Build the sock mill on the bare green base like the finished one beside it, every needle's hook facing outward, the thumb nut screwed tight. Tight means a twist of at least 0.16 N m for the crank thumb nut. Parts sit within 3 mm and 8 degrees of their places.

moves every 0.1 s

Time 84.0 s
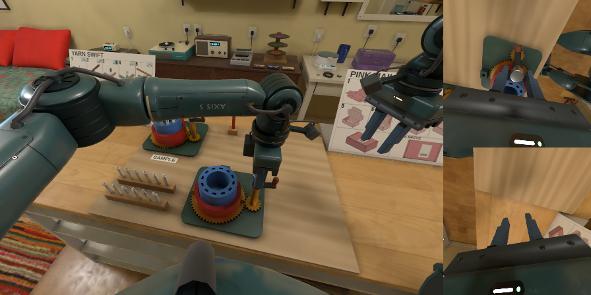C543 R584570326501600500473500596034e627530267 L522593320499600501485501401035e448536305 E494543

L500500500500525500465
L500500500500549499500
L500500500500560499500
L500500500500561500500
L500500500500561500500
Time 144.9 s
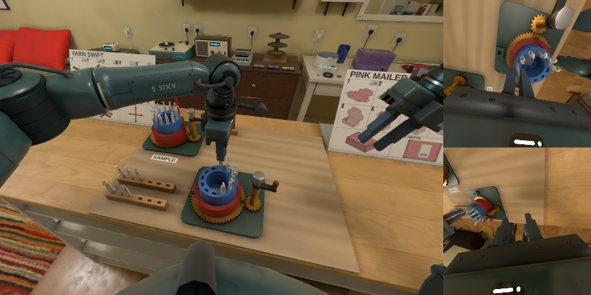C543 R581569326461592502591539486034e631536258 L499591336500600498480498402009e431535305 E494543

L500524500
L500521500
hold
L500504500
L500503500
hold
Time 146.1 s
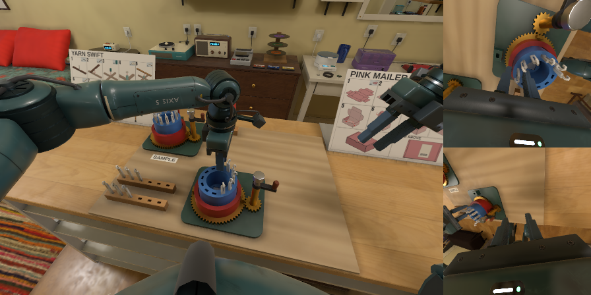C543 R581569326461592502591539486034e631536258 L499598336500600498480498402024e431538305 E494543

hold
L500495501
L500486501
L500472500
L500456500500501500500
L500445500500508500500
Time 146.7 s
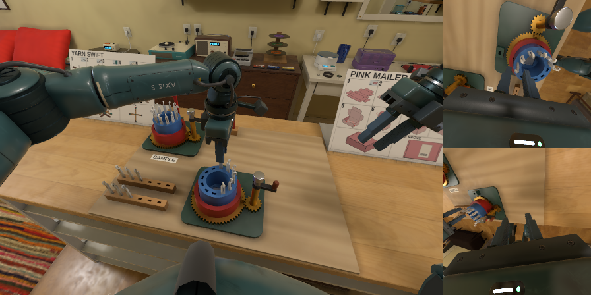C543 R581569326461592502591539486034e631536258 L499587336500600498480498402024e431533304 E494543

L500440500500519500500
L499439500500528500500
L498439500500533500500
L491442501500536500500e503465490
L481446502500539500500e494460485
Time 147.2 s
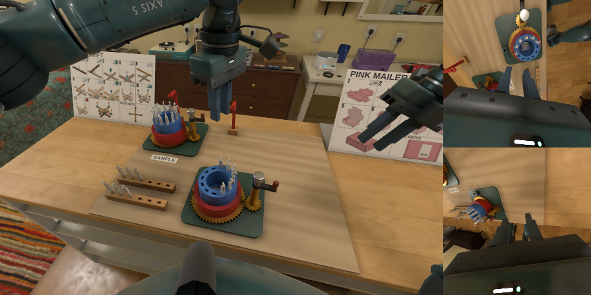C543 R581569326461592502591539486034e631536258 L498555336499600499436498424024e434517301 E494543

L467459502500541500500e481465483
L455477502500541499500e466481485
L448495503500541499500e458496488
L447507503500541499500e456502487
L449514503500542500500e458509488
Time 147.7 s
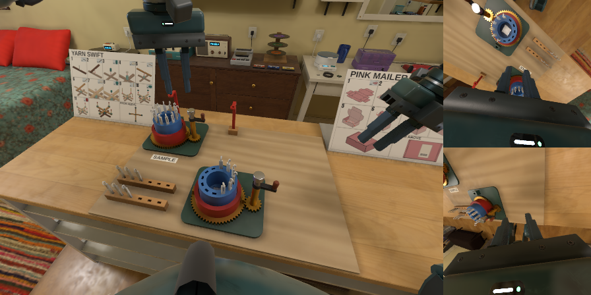C543 R581569326461592502591539486034e631536258 L475545338499600500401499487024e417508294 E494543

L450515502500542500500e460515489
L451517502500541500500e462519489
L451519502500541499500e464520487
L454525502500542499500e467521486
L458531502500542500500
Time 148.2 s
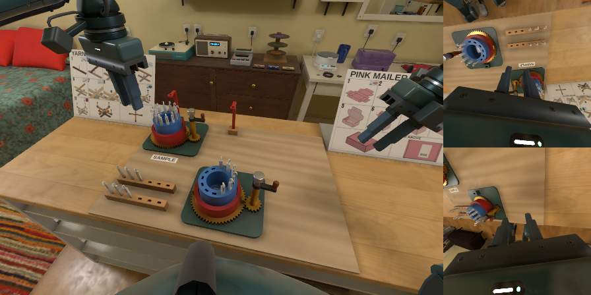C543 R581570326461592502591539486034e631536258 L449555339500600501419500559024e397517287 E494543

L464539502500541500500
L471547502500541500500
L480554501500541500500
L489559500500539500500
L496560500500536500500
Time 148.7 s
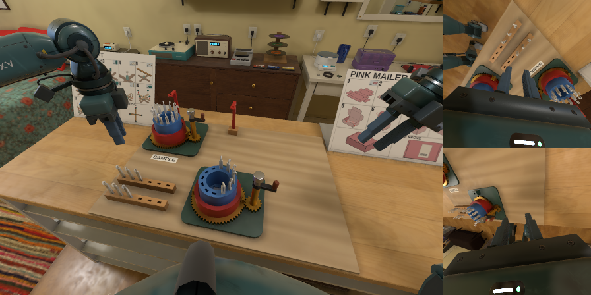C543 R581569326461592502591539486034e631536258 L435580339500600500479500598024e387532282 E494543

L499561500500533500500
L500558500500527499500
L500553499500517499500
L500541500500508500500
L501527500
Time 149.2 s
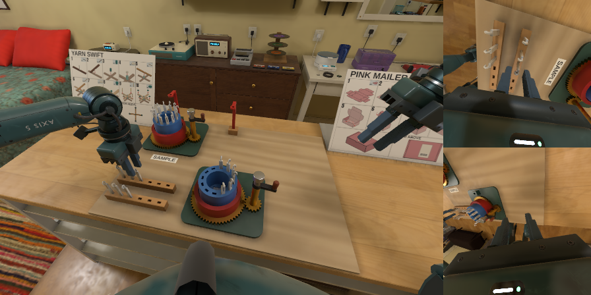C543 R581569326461592502591539486034e631536258 L435609339500600500520500598024e386545282 E494543

L501514500
L500506500
hold
hold
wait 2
L500499500500500500476
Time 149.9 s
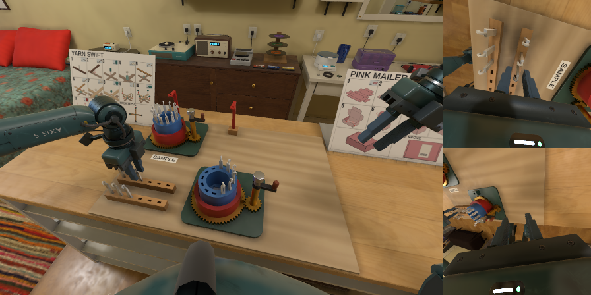C543 R581569326461592502591539486034e631536258 L435613339500600500520500598024e387546283 E494543

hold
L500500500
hold
hold
hold
L500496500
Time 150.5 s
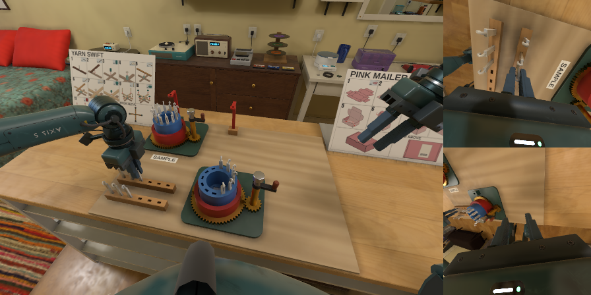C543 R581569326461592502591539486034e631536258 L435613339500600500520500598009e387546283 E494543

L500488500
L500473500
L500458500
L509453497
L522460491
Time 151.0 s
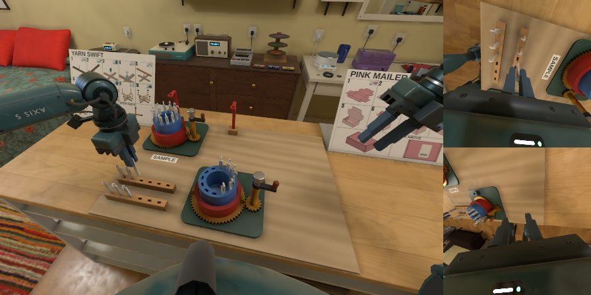C543 R581569326461592502591539486034e631536258 L435599339500600500520500598009e386540282 E494543

L536470485
L544478481500500500500
L549482480501500500500
L552486479e524487518
L553487479501500499500e526488518
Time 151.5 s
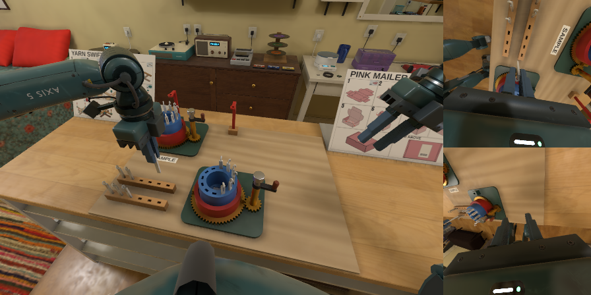C543 R581569326461592502591539486034e631536258 L457586330500600501520499598009e395534290 E494543

L553488478
L552490478
L550491480
L545495482501500500500
L538500484
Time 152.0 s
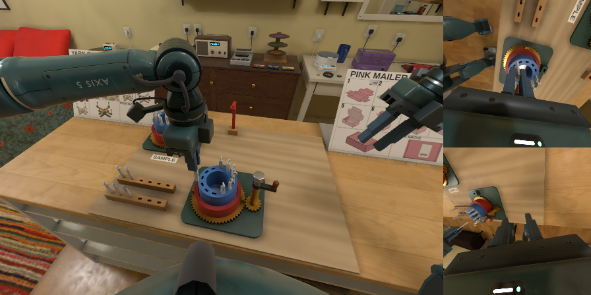C543 R581569326461592502591539486034e631536258 L486580318500600502520498598009e413530299 E494543

L528506488
L516510494
L507510497
hold
hold
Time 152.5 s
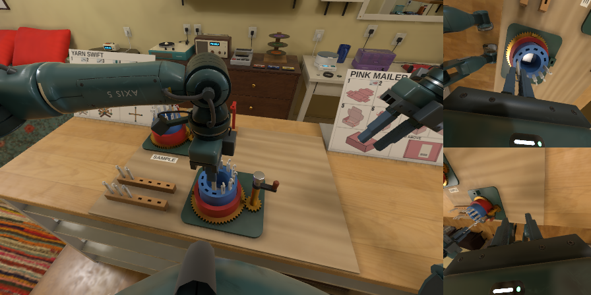C543 R581569326461592502591539486034e631536258 L494584315500600503520497598009e420531302 E494543

hold
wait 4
L500505500
L500509499
L500510499
L500509500
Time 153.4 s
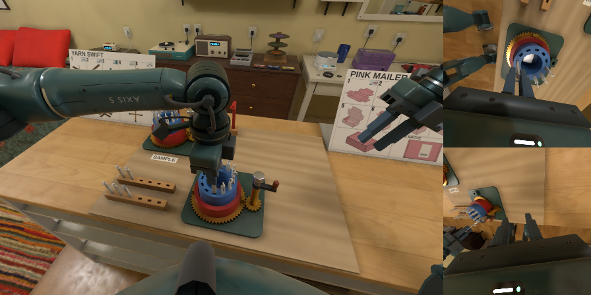C543 R581569326461592502591539486034e631536258 L494587315501600503520497598009e420532302 E494543

L500511500
L500514500
L500519500
L500522500
L500523500
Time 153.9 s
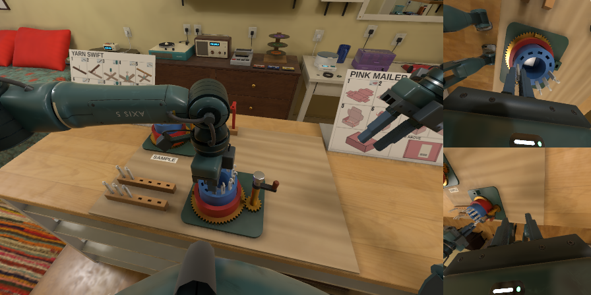C543 R581569326461592502591539486034e631536258 L494594315501600503520497598009e420536302 E494543

L500520500
hold
L500504500
L500503500
hold
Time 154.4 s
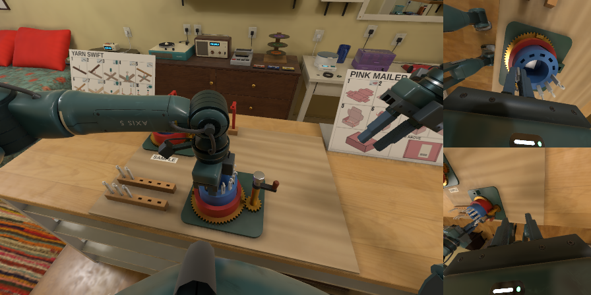C543 R581569326461592502591539486034e631536258 L494597315501600503520497598009e420538302 E494543

hold
L500503500500500500515
hold
hold
hold
hold
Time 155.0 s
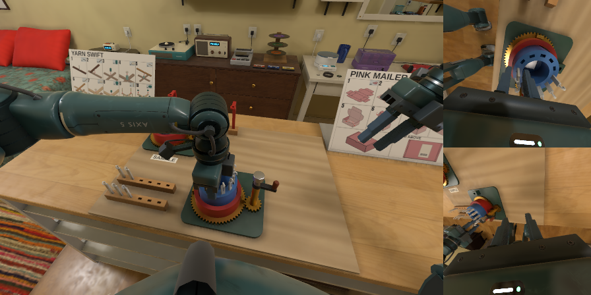C543 R581569326461592502591539486034e631536258 L494598315501600503520497598024e420539302 E494543

hold
L500498500
L500491500
L500480500500499500500
L499464501500494500500
L498451501500487500500
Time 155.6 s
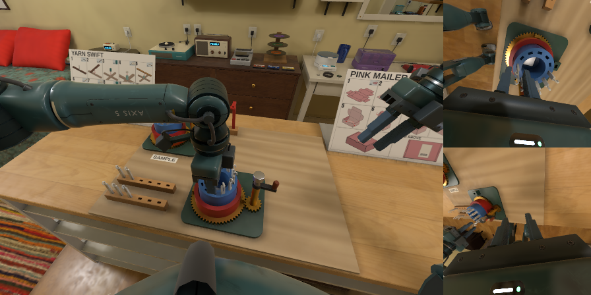C543 R581569326461592502591539486034e631536258 L494590315501600503516497599024e419534302 E494543

L491451502499475500500e494470494
L483459503499464500500
L474475504500459500500
L469490504500459500500
L466501505499458501500
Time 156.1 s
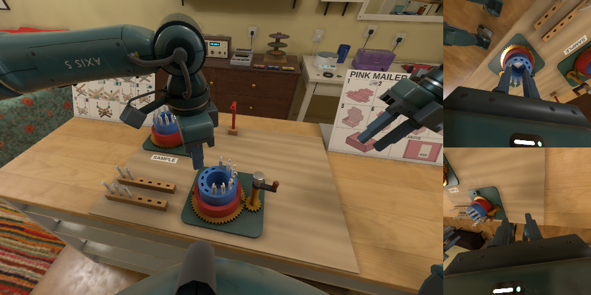C543 R581570326461592502591539486034e631536258 L484572316500600503457497590024e411524297 E494543

L467507505499458501500
L470512505499458500500
L472514505500459500500
L472515504500458500500
L473515504500458500500
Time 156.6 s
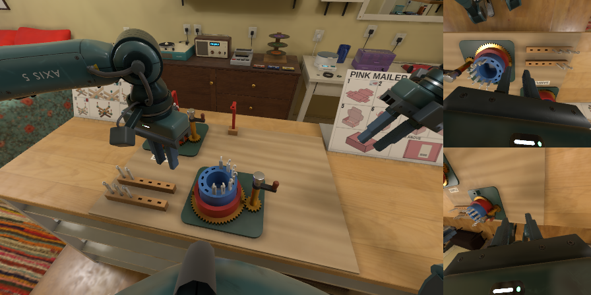C543 R581570326461592502591539486034e631536258 L468578319499600501406499535024e399526291 E494543

L473514504500458500500e481502486
L473514504500459501500
L472514505500459500500
L472515505500458500500
L471516505500458500500
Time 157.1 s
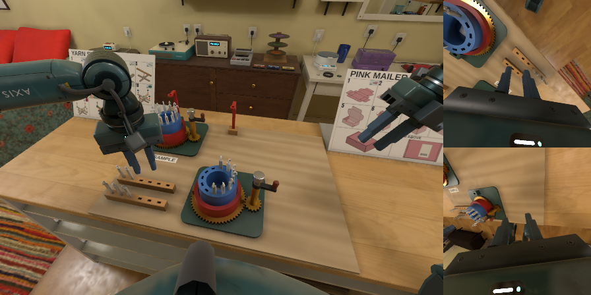C543 R581569326461592502591539486034e631536258 L454585321500600500408500460024e389528283 E494543

L471517504500458500500
L470519505500459500500
L468521505500459501500e485506484
L469524505500462501500
L473524505501467500500
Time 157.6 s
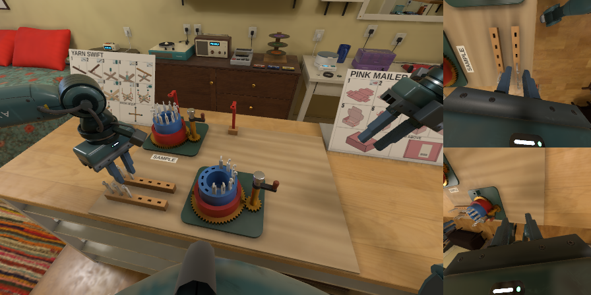C543 R581569326461592502591539486034e631536258 L437596324500600500459500409024e381533275 E494543

L482522503500478500500
L491517501500489500500
L497509501
hold
hold
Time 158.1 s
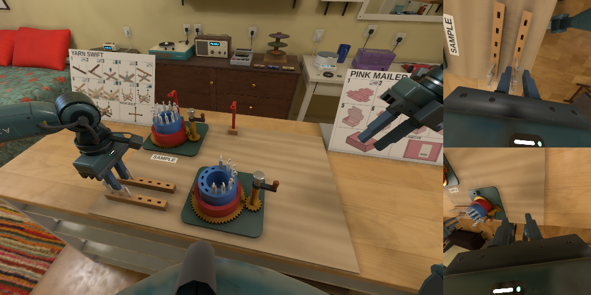C543 R581569326461592502591539486034e631536258 L432603325500600500479500402024e378536273 E494543

hold
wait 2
L501503499
L501507499500501500500
L501514499
L500518500
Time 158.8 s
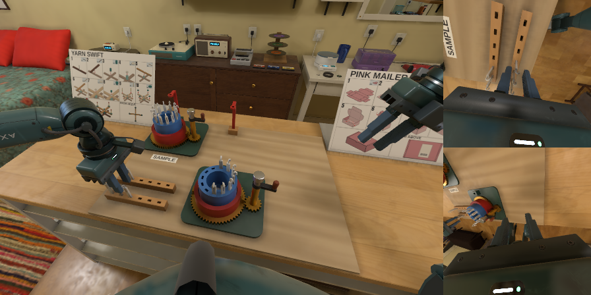C543 R581569326461592502591539486034e631536258 L432607324500600500478500402024e379537273 E494543

L500518500
L500514500
L500508500
L500503500
hold
hold
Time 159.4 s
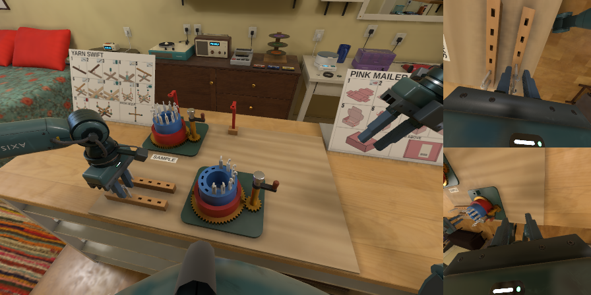C543 R581569326461592502591539486034e631536258 L432612324500600500478500402024e379540274 E494543

hold
L500500500500500500476
hold
hold
hold
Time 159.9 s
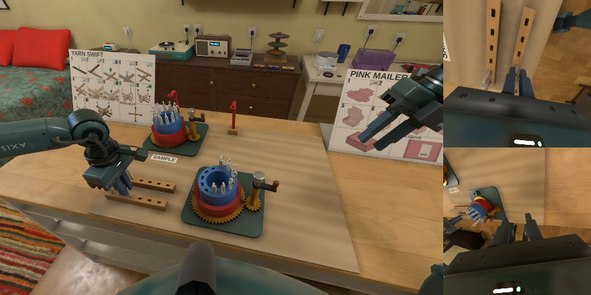C543 R581569326461592502591539486034e631536258 L432612324500600500478500402009e379540274 E494543

hold
hold
L500495499
L500485499
L500470500500508500500
L500455500500521500500e499479496
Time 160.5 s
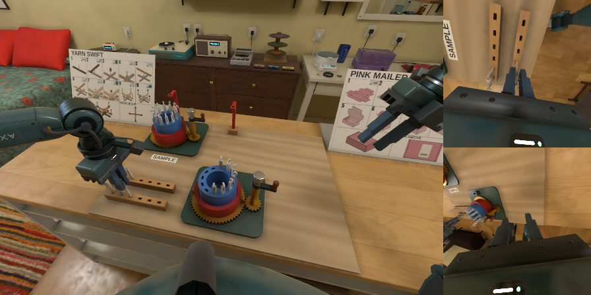C543 R581569326461592502591539486034e631536258 L432606324500600500475500403009e379537273 E494543

Re500497499 L503448500500532500500e501476497
L508449502500538500500e504481502
L515456504500541500500e508485508
L522464505500542500500e513487514
L529474506500542499500e517489518
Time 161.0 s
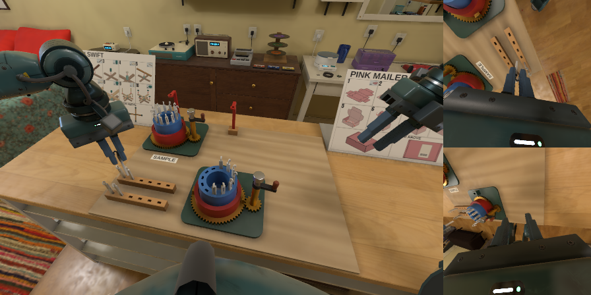C543 R581570326461592502591539486034e631536258 L440580326500600501415500447009e382528276 E494543

L534482507500543499500
L537490507500543499500
L538496507500543499500
L538501507500542499500
L539503508500542499500
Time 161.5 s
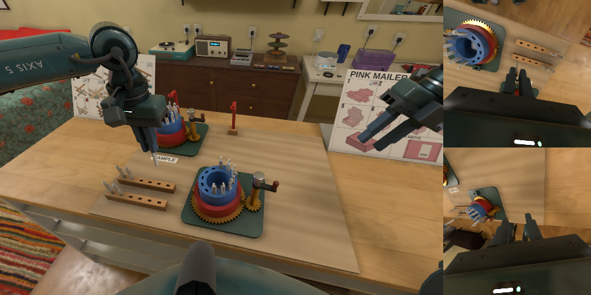C543 R581569326461592502591539486034e631536258 L460577330501600499402501522009e394526288 E494543

L540504508500542498500
L540504508500542498500
L541504508501542499500e535500519
L543505508501540499500
L542506508500536499500
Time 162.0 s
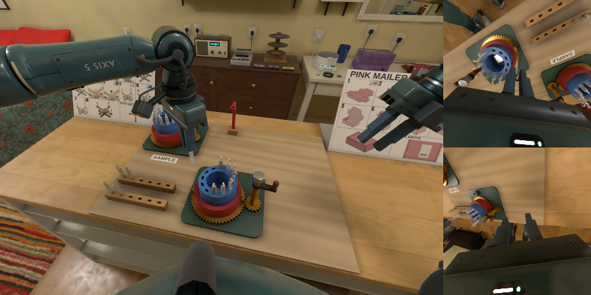C543 R581569326461592502591539486034e631536258 L482579334501600498444502583009e412528299 E494543

L538508507499530499500
L529509506500521499500
L519510504501512499500
L510508502501505500500
L504504501500502500500
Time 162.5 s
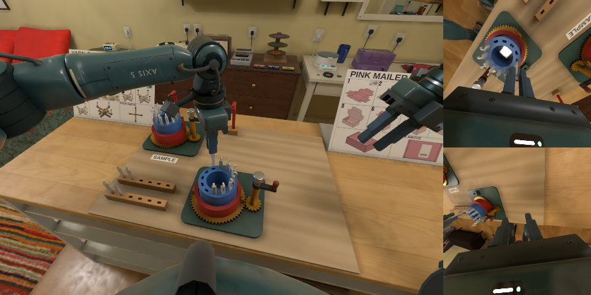C543 R581569326461592502591539486034e631536258 L493584336501600498468502595009e425531303 E494543

L501501500
hold
hold
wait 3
L499504500
L499508500501500501500
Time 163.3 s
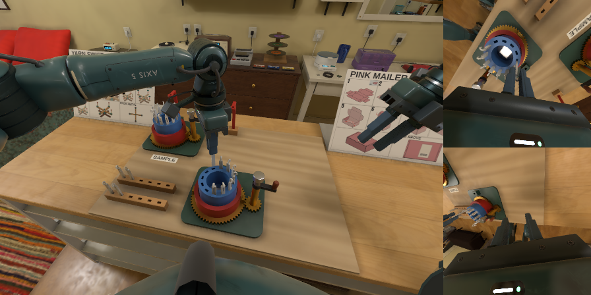C543 R581569326461592502591539486034e631536258 L493585336501600498469503595009e425531303 E494543

L499510499
L500509499
L500511500
L500514501
L500519500
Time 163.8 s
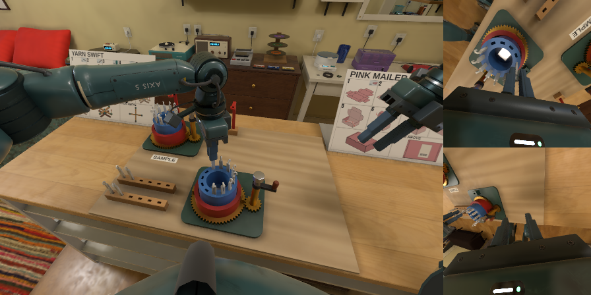C543 R581569326461592502591539486034e631536258 L493590336500600498469502595009e425534304 E494543

L500523500
L500524500
L500521500
L500512500
L500503500
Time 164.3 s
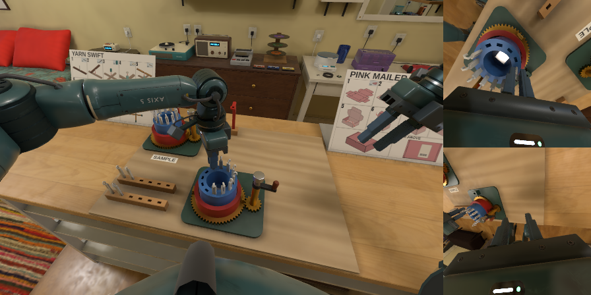C543 R581569326461592502591539486034e631536258 L493597336500600498469502595009e425538304 E494543

hold
hold
hold
L500503500500500500515
hold
hold
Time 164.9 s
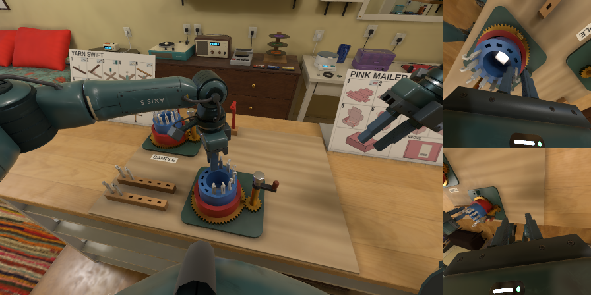C543 R581570326461592502591539486034e631536258 L493598336500600498469502595024e425538304 E494543

hold
hold
hold
L500494501
L500485501
L500470500
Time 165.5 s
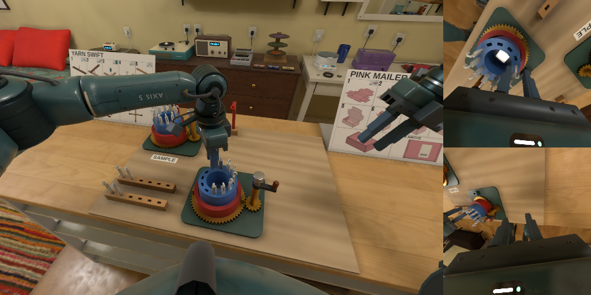C543 R581569326461592502591539486034e631536258 L493594336500600498469502595024e425536304 E494543

L499453500
L489450501500503500500
L472462502500507500500
L455483503500510500500
L445504504500512500500
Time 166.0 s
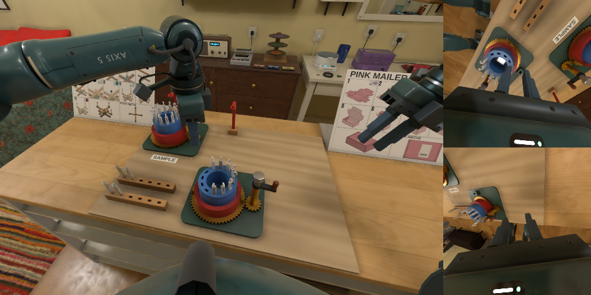C543 R581569326461592502591539486034e631536258 L479576337500600499479501598024e417528300 E494543

L442519504500514500500
L442527504500515500500
L443528504500515500500
L443528504500514500500e463512476
L446527504501513500500
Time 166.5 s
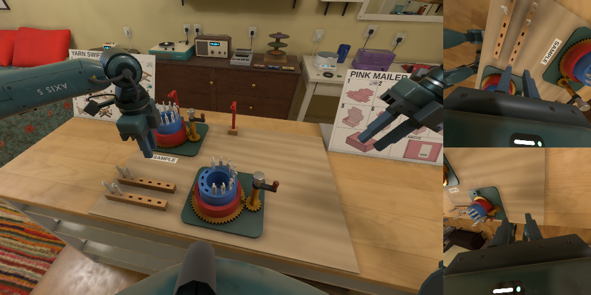C543 R581569326461592502591539486034e631536258 L452588339500600499503501600024e395535290 E494543

L450526504501512500500
L457524503500510500500
L464521503500508500500
L472519502500505501500
L482516501
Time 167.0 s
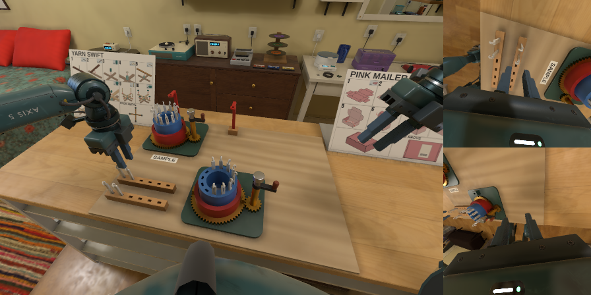C543 R581570326461592502591539486034e631536258 L429601341500600500519500598024e385541281 E494543

L491512501500501500500
hold
hold
hold
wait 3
L500503500500501500500
